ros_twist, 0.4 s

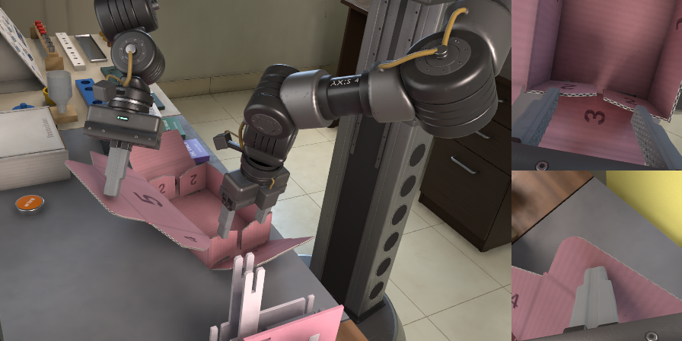R 646 31 184, 47 40 -79, 70 -71 5, 0. L 437 107 77, 3 -18 -98, -100 2 -3, 75. Base. Camera 962 666 668, -59 -61 -53, -76 65 10

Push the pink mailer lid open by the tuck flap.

right_twist: {linear: {x: -0.165, y: -0.013, z: 0.119}, angular: {x: 0.02, y: 0.02, z: -0.07}}
right_gripper: {position: 0.000}
left_twist: {linear: {x: 0.000, y: 0.000, z: 0.000}, angular: {x: 0.00, y: 0.00, z: 0.00}}
left_gripper: {position: 0.076}
cmd_vel: {linear: {x: 0.000, y: 0.000}, angular: {z: 0.000}}
